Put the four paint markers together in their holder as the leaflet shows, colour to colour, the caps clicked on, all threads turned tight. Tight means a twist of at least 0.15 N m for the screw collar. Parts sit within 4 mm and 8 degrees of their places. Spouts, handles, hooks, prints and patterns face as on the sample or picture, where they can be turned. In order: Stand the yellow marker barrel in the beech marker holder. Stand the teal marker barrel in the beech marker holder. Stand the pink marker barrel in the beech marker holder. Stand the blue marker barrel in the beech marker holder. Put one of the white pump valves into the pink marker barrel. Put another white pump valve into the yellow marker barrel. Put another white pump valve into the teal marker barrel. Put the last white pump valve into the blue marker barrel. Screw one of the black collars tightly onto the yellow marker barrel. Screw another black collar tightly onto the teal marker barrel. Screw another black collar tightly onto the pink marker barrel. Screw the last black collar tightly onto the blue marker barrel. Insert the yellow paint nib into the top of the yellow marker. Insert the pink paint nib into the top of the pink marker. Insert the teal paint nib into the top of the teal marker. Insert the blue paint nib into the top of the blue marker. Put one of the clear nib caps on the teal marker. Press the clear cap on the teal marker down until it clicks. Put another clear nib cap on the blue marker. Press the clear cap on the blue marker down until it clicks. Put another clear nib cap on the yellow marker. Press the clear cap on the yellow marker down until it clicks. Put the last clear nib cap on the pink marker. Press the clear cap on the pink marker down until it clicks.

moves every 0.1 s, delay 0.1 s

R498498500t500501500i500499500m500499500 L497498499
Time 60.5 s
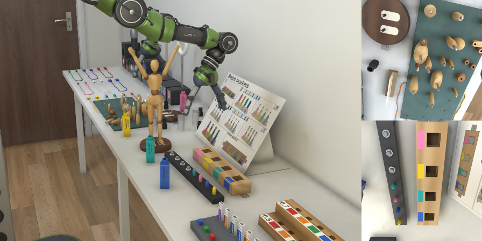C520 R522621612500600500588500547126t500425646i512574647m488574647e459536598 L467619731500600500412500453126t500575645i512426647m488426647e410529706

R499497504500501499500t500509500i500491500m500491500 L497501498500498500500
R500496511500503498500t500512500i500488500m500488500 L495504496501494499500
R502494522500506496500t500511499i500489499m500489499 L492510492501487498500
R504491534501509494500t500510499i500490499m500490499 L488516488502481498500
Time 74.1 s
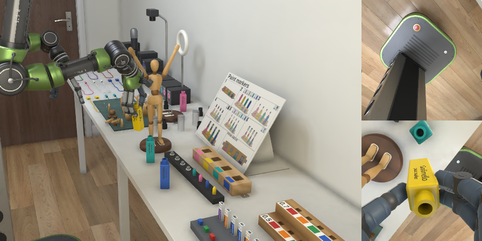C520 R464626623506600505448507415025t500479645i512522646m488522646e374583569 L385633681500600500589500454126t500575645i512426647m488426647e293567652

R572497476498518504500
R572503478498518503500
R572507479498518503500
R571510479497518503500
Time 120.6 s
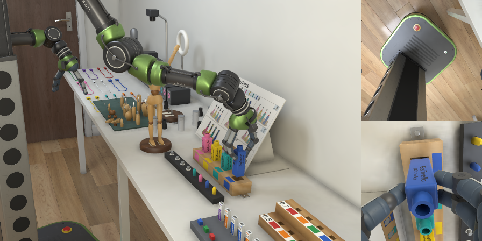C520 R548644567497600500407497462025t500479644i512521646m488521646e455570593 L381633712500600500595500469126t500575645i512426647m488426647e294567668

R498498500
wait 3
R499500501
R499501501
R500502502
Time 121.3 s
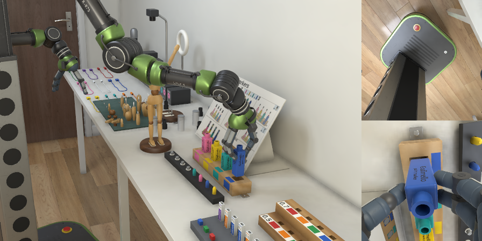C520 R547643567497600500407497462025t500479644i512521646m488521646e455570593 L381633712500600500595500469126t500575645i512426647m488426647e294567668

R500503502
R500504501500501500500
R499506501
R499509500
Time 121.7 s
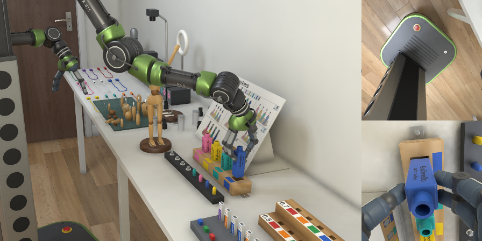C520 R548645567497600500407497463025t500479644i512521646m488521646e455570593 L381633712500600500595500469126t500575645i512426647m488426647e294567668

R499511500
R499514500
R499516500
R498517500
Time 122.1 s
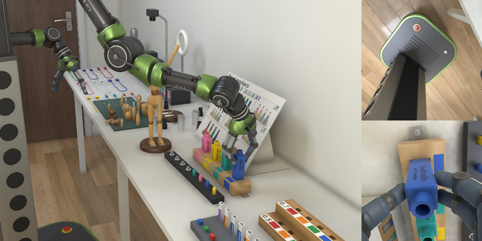C520 R548649567496600500407497463025t500479644i512521646m488521646e457569592 L381633712500600500595500469126t500575645i512426647m488426647e294567668

R498515501
R499512500
R499508501
R499504500
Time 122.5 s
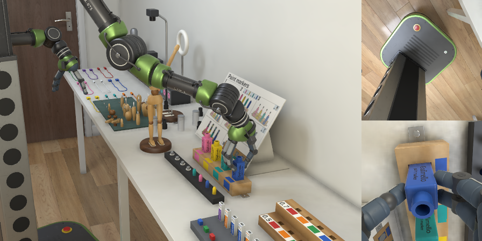C520 R548654567496600500407497463025t500479644i512521646m488521646e458567592 L381633712500600500595500469126t500575645i512426647m488426647e294567668

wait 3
Rt500505499i500495499m500495499
Rt500499500i500499500m500499500
Rt500499500i500501500m500501500
R499500500t500498500i500503500m500503500
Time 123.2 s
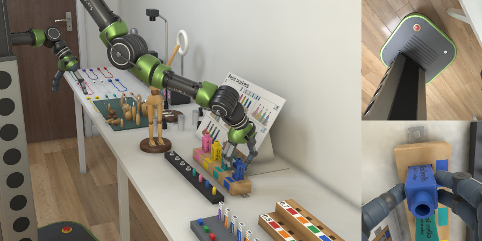C520 R547655567497600500407497463027t500477645i512521646m488521646e459567592 L381633712500600500595500469126t500575645i512426647m488426647e294567668

Rt500497500i500504500m500504500
Rt500496500i500504500m500504500
Ri500503500m500504500
Rt500498500i500502500
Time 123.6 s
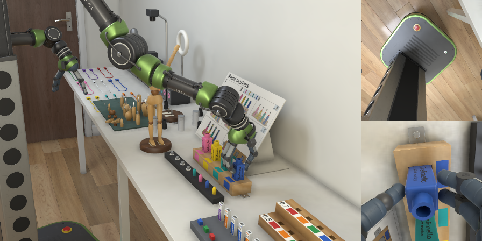C520 R547656567496600500407497463035t500473645i512525646m488525647e459567592 L381633712499600500595500469126t500575645i512426647m488426647e294567668

Ri500502500
Rt500499500
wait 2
R499491501t500507501i500492500m500492500
R499482501t500502500i500498500m500498500
R498468501500499499500t500511497i500491498m500491498
